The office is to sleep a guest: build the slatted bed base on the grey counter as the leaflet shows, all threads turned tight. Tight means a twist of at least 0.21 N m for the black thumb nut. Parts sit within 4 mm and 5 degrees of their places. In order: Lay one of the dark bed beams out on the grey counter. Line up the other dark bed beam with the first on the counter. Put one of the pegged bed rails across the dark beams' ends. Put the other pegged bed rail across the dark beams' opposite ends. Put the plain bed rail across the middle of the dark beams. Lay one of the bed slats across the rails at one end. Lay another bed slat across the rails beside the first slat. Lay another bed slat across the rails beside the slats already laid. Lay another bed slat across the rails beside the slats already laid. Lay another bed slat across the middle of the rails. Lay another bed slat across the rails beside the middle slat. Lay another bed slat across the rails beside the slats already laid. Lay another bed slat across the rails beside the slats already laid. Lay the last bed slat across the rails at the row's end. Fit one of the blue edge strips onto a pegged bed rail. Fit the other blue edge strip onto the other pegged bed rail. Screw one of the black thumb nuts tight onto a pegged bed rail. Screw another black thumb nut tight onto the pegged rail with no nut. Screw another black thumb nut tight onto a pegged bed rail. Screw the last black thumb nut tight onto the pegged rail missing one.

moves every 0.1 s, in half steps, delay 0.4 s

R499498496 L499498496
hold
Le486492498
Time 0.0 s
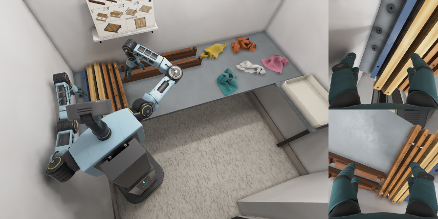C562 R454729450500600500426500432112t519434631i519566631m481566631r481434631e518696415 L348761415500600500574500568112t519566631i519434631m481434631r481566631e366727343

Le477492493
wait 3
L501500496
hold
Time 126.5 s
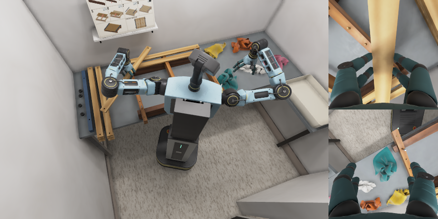C562 R647730458500600500402500517112t519434631i519566631m481566631r481434631e674704392 L436758467498600499409499541039t518527630i519472631m481472631r481527630e428695392

L638500561502538498500
L638504559500538498500
L636512559500538498500
L634518561500538498500e580592646
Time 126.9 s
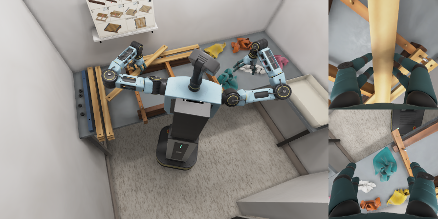C562 R647730458500600500402500517112t519434631i519566631m481566631r481434631e674704392 L459757481498600499421499562039t518527630i519472631m481472631r481527630e423703412

L633526566502538500500e587562629
L629532568502538500500e589528614
L621538571502538500500e595520601
L614544575502536500500e598516589
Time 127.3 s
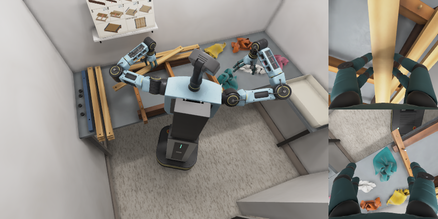C562 R647730458500600500402500517112t519434631i519566631m481566631r481434631e674704392 L481759492498600499436500577039t518527630i519472631m481472631r481527630e427721438

L601544570502532500500e593520571
L582540561502528500500
L557534542502520500500
L530528524
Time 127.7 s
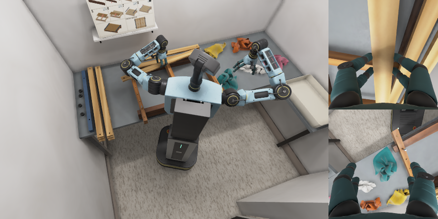C562 R647730458500600500402500517112t519434631i519566631m481566631r481434631e674704392 L502764503498600499454500589039t518527630i519472631m481472631r481527630e442729458

L509522509
L500514502
L498508498
hold
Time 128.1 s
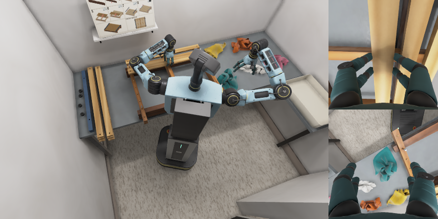C562 R647730458500600500402500517112t519434631i519566631m481566631r481434631e674704392 L515771513497600499467500595039t518527630i519472631m481472631r481527630e455732468

hold
hold
L498498498
hold
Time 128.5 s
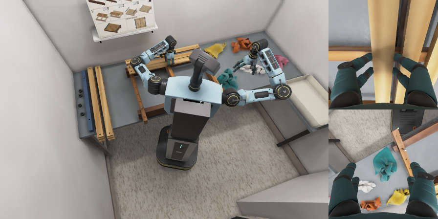C562 R647730458500600500402500517112t519434631i519566631m481566631r481434631e674704392 L516773514498600499468500595039t518527630i519472631m481472631r481527630e457733469

hold
hold
L498498498
L495498497
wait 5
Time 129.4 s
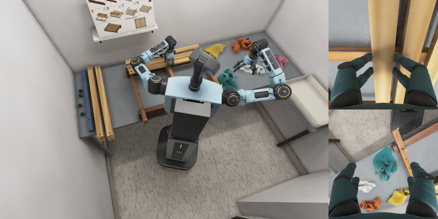C562 R647730458500600500402500517112t519434631i519566631m481566631r481434631e674704392 L515774514498600499468500595039t518527630i519472631m481472631r481527630e457733469

L498500498
L498502498
L498504498
L498508498
L498510498
L498510498
L498510498
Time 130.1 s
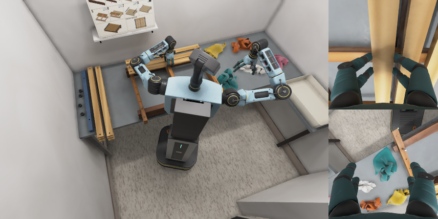C562 R647730458500600500402500517112t519434631i519566631m481566631r481434631e674704392 L515774514498600499468500595039t518527630i519472631m481472631r481527630e456733468

L498510498
L498510498
L500510498
L500510498
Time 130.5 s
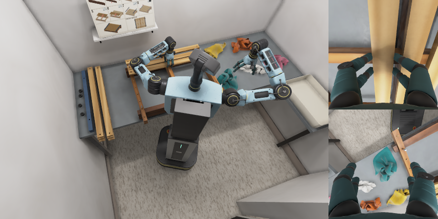C562 R647730458500600500402500517112t519434631i519566631m481566631r481434631e674704392 L515775514498600499468500595039t518527630i519472631m481472631r481527630e456734468

L500510498500500498500
L498510498501500496500t500485496i500525491m500526491r500476492
L497508496t500495499i500509498m500509498r500492498
Lt500501500i500499500m500499500r500501500
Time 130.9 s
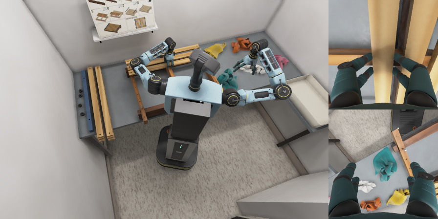C562 R647730458500600500402500517112t519434631i519566631m481566631r481434631e674704392 L515777514498600499468500595039t518527630i519472631m481472631r481527630e456735468

Lt500503500i500497500m500497500r500503500
Lt500504500i500495500m500495500r500504500
Lt500506500i500493500m500493500r500506500
Li500493500m500493500
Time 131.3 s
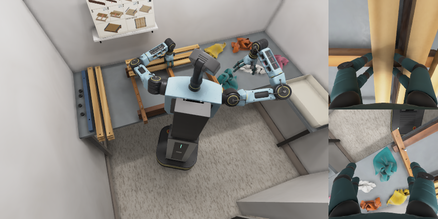C562 R647730458500600500402500517112t519434631i519566631m481566631r481434631e674704392 L515779514500600500468500595040t518527630i519472631m481472631r481527631e455735467

Lt500503501i500493501m500493501r500505501
Lm500494501r500504501
L498502498r500504501
hold
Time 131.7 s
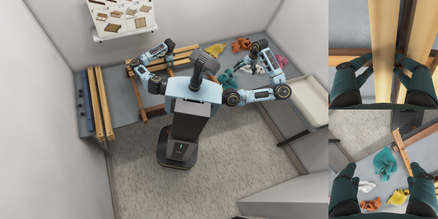C562 R647730458500600500402500517112t519434631i519566631m481566631r481434631e674704392 L515779514500600500468500595048t518532630i519468631m481469631r481532630e455736467

hold
L498480498
L497458496i500499500m500499500
L487438492500494500500i500501500m500501500r500501500
L471434484500488500500i500502500m500503500r500499500
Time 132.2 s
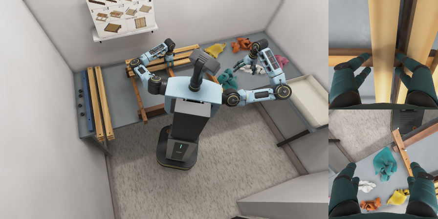C562 R647730458500600500402500517112t519434631i519566631m481566631r481434631e674704392 L515779514500600500468500595056t518535631i519463631m481463631r481536631e455735467

L443438468500478500500i500503500r500498500
L414448452500470500500i500500499m500501500r500500499
L392462439500464500500t500495499i500506499m500506499r500494499
L379478433498460500500t500499500i500501500m500501500r500499500
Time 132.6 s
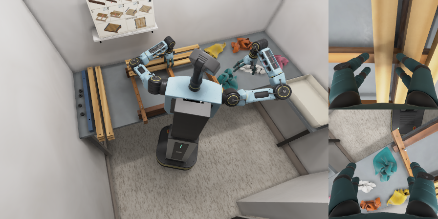C562 R647730458500600500402500517112t519434631i519566631m481566631r481434631e674704392 L514773514500600500467500594057t518535631i519462631m481462631r481537632e455734467

L375492431498460500500t500496499i500507499m500507499r500493499
L373500429498458500500t500502500i500499500m500499500r500501500
L373504429498460500500r500501500
L373506429498460500500
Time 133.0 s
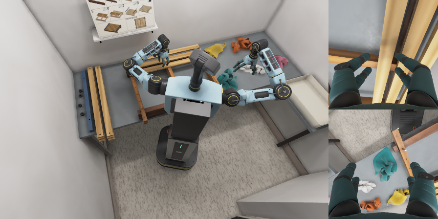C562 R647730458500600500402500517112t519434631i519566631m481566631r481434631e674704392 L501765506500600501452499588051t518533631i519466631m481466631r481534631e445730461

L375510429498460500500
L375512429498460500500e464420364
L375512429498460500500e483420369
L375512429498460500500e496428373
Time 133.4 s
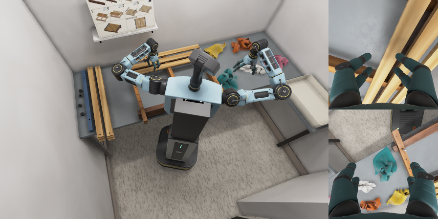C562 R647730458500600500402500517112t519434631i519566631m481566631r481434631e674704392 L481765495500600501434500575051t518534631i519467631m481467631r481534631e430723443

L375514431498458500500
L375514431500458502500
L375516431500458502500
L375516431500460502500
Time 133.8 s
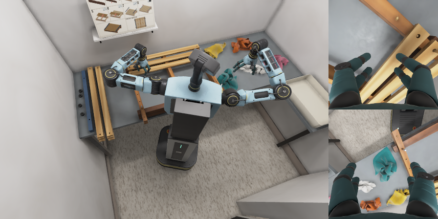C562 R647730458500600500402500517112t519434631i519566631m481566631r481434631e674704392 L460767484501600500419500558053t518534631i519466631m481466631r481534631e423710420

L375518431498460502500
L377522433498460502500
L377526433498458502500
L377530433500460502500
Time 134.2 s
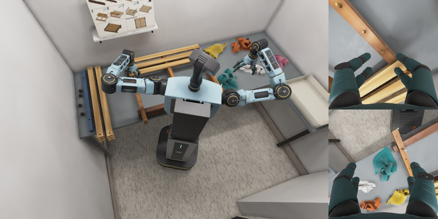C562 R647730458500600500402500517112t519434631i519566631m481566631r481434631e674704392 L443769475501600500408500540053t518534631i519466631m481466631r481534631e424700401

L377532433500460500500
L379536435500460502500e505510479
L379540435498460502500
L382544436500460502500
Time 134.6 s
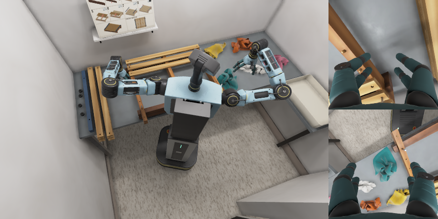C562 R647730458500600500402500517112t519434631i519566631m481566631r481434631e674704392 L420773463500600500401500516053t518534631i519466631m481466631r481534631e428695391

L384544436498462502500
L388544439500464502500
L406538449498468502500
L426532460500476502500
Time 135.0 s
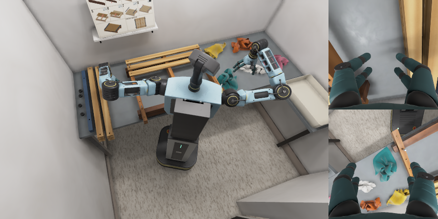C562 R647730458500600500402500517112t519434631i519566631m481566631r481434631e674704392 L400779452501600500400501493053t518534631i519466631m481466631r481534631e429696387

L454526476498484502500
L478522489
L493518497
L500512498500500502500
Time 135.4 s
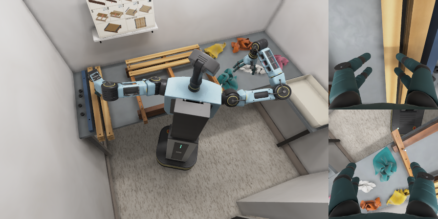C562 R647730458500600500402500517112t519434631i519566631m481566631r481434631e674704392 L385786443501600500403501475053t518534631i519466631m481466631r481534631e428700388

hold
hold
hold
hold
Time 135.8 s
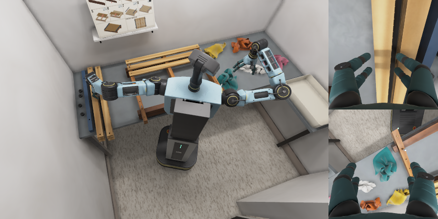C562 R647730458500600500402500517112t519434631i519566631m481566631r481434631e674704392 L379790440500600500405500469053t518534631i519466631m481466631r481534631e427702390

hold
L502500500
L504500501
hold
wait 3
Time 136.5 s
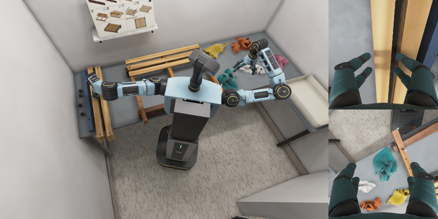C562 R647730458500600500402500517112t519434631i519566631m481566631r481434631e674704392 L379791440500600500405500469053t518534631i519466631m481466631r481534631e426703390

L502512498
L504526499
L504538499
L502540500
L500530498
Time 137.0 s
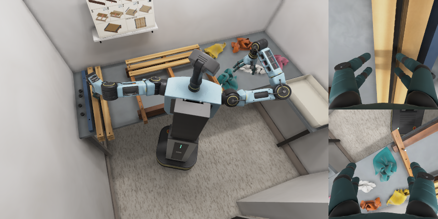C562 R647730458500600500402500517112t519434631i519566631m481566631r481434631e674704392 L379791441500600500405500469053t518534631i519466631m481466631r481534631e426702390

hold
hold
Lt500495500i500505500m500505500r500495500
hold
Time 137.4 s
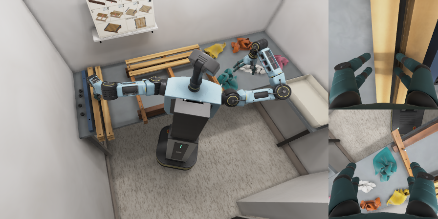C562 R647730458500600500402500517112t519434631i519566631m481566631r481434631e674704392 L379797441500600500405500469053t518534631i519466631m481466631r481534631e426704392

Lt500495500m500505500r500495500
Lt500495500i500505500m500505500r500495500
Lt500495500i500505500m500505500r500495500
Lt500499500i500501500m500501500r500499500
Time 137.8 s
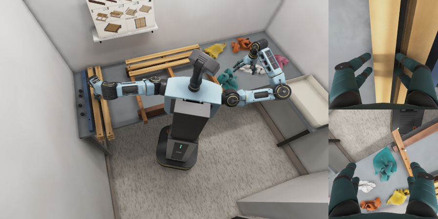C562 R647730458500600500402500517112t519434631i519566631m481566631r481434631e674704392 L379798441500600500405500469049t518532631i519467631m481468631r481532631e425705393

Lt500489497i500518495m500518495r500483495
Lt500478492i500533487m500534486r500467487
Lt500473489i500540481m500541480r500460481
Lt500475491i500538483m500538482r500463483
Lt500477492i500536485m500536484r500465485
Lt500478493i500535486m500535485r500466486
Lt500479493i500534486m500534486r500467486
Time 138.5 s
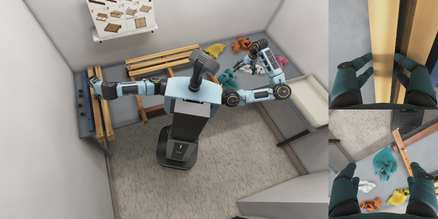C562 R647730458500600500402500517112t519434631i519566631m481566631r481434631e674704392 L379798441500600500405500469039t518527630i519472631m481472631r481527631e425705393

Li500533487r500468487
Lt500480493m500533486
L506484501500502500500m500533487r500469488
L512460502500504500500t500480494
L528430510500510500500
L549406517500518500500
L570390526500528500500
L587386532500534500500
L600392538500538500500
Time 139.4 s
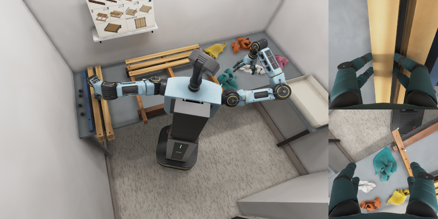C562 R647730458500600500402500517112t519434631i519566631m481566631r481434631e674704392 L380796441500600500405500470039t518527630i519472631m481472631r481527631e426704392

L607400541500540500500
L613410544500542498500
L620420547500542498500
L627434550500544498500
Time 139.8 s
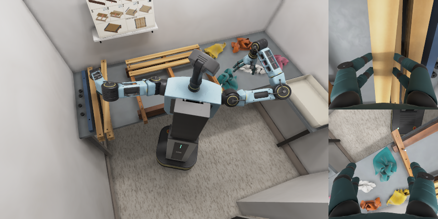C562 R647730458500600500402500517112t519434631i519566631m481566631r481434631e674704392 L389781445499600500402499482039t518527630i519472631m481472631r481527631e430697386

L631450554500544498500
L636466557500542498500
L640480557500542498500
L642490556500542498500
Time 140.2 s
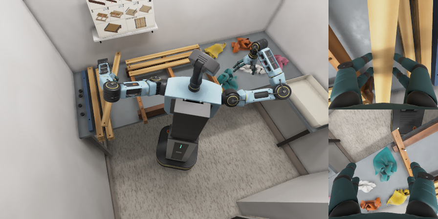C562 R647730458500600500402500517112t519434631i519566631m481566631r481434631e674704392 L407765452499600500400499504039t518527630i519472631m481472631r481527631e433692382

L643498556500542498500
L643500554500542498500
L645502552500540498500
L645500550502540498500
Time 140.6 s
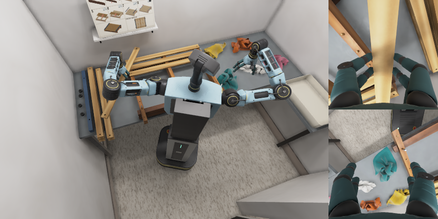C562 R647730458500600500402500517112t519434631i519566631m481566631r481434631e674704392 L428759461499600500404499528039t518527630i519472631m481472631r481527631e432691386

L646498548502540498500
L646498548502542498500
L646498548502542498500
L646500546499542496500e538646680
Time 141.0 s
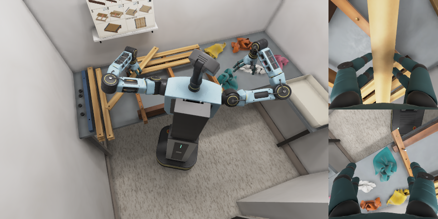C562 R647730458500600500402500517112t519434631i519566631m481566631r481434631e674704392 L450759471498600499413499549039t518527630i519472631m481472631r481527631e426695399

L644504548499542496500e568640674
L644512548500542498500e588606659
L642522548502542500500e597564640
L638534549502542500500e598528619
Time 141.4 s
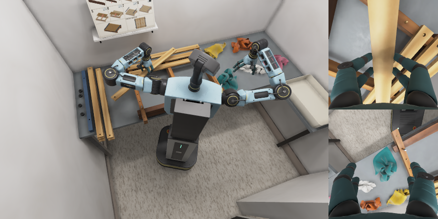C562 R647730458500600500402500517112t519434631i519566631m481566631r481434631e674704392 L474759479498600499427499568039t518527630i519472631m481472631r481527631e423709423

L632544550502542500500e595506601
L614548546502538500500e584502579
L593546539502532500500
L563540527502522498500
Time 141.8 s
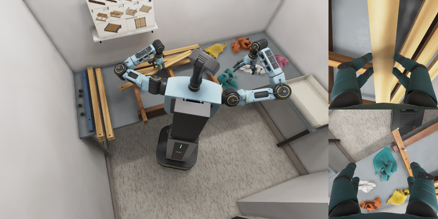C562 R647730458500600500402500517112t519434631i519566631m481566631r481434631e674704392 L497761487499600499444500583039t518527630i519472631m481472631r481527631e435729450

L535532515
L511524506502506498500
L500516500
L498510498
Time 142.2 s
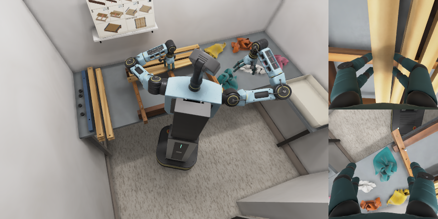C562 R647730458500600500402500517112t519434631i519566631m481566631r481434631e674704392 L516768495498600499463500593039t518527630i519472631m481472631r481527631e450730465

hold
hold
hold
hold
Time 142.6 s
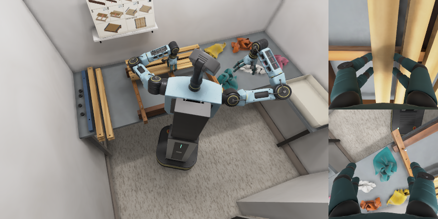C562 R647730458500600500402500517112t519434631i519566631m481566631r481434631e674704392 L521773498498600500469500595039t518527630i519472631m481472631r481527631e453732467

hold
hold
L495498497
hold
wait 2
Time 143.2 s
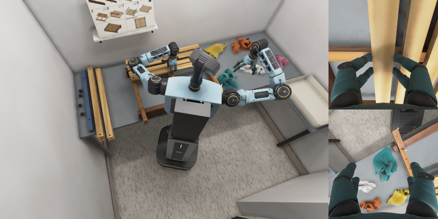C562 R647730458500600500402500517112t519434631i519566631m481566631r481434631e674704392 L521774498498600500469500595039t518527630i519472631m481472631r481527631e453732467

hold
hold
L499500496
L499502496
L497504496
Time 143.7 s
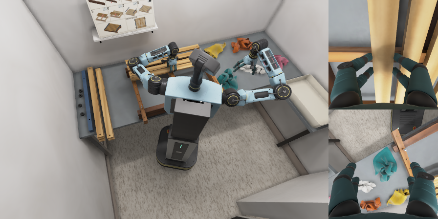C562 R647730458500600500402500517112t519434631i519566631m481566631r481434631e674704392 L520774497498600500469500595039t518527630i519472631m481472631r481527631e452732466

L498506498
L498508498
L498510498
L498510500
L498510500
L498510500
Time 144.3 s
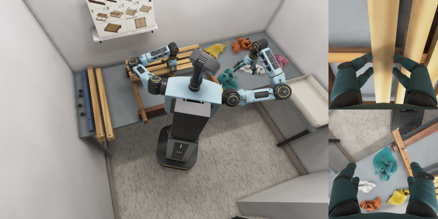C562 R647730458500600500402500517112t519434631i519566631m481566631r481434631e674704392 L520774497498600500469500595039t518527630i519472631m481472631r481527631e452733466

L500510498
L500510498
L499510496500500498500
L497512496499500496500t500485496i500525491m500525491r500476492
